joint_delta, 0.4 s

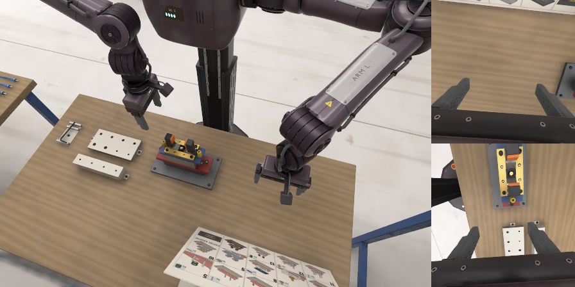R joints 119 21 -115 124 -64 14 -79, 351 -51 253, 0 0 -100, 100 0 0, 80. L joints 112 69 -129 108 -70 2 -53, 423 361 172, 0 0 -100, 1 -100 0, 110. Torso joints 871. Base. Camera 709 287 857, -46 -18 -87, -31 95 -3

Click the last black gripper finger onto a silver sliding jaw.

R495522485518503482489500 L500500500500500500499500 B500500500
